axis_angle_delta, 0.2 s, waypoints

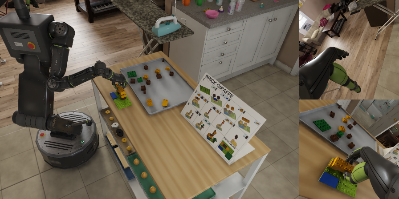R -35 -556 79, 0 -1 -100, 62 -78 1, 25, tips 15 27 124, 24 67 125, 7 68 125, -10 42 56, -22 41 51. L 442 259 336, 0 0 -100, -100 0 0, 96, tips 15 12 123, 21 -106 124, 4 -106 125, -13 -107 122, -28 -104 102. Base. Camera -1135 -978 1070, 71 14 -69, 20 -98 0

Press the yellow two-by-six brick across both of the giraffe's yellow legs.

right position: 0.2 -0.1 0.0; gripper: 1.1; thumb: 0.4 3.1 -1.2; index: -0.3 -1.7 -0.5; middle: -0.1 -1.5 -0.6; ring: 0.0 0.0 0.0; little: 0.0 0.0 0.0
left position: 0.0 0.0 0.0
base: 0.0 0.0 0.0
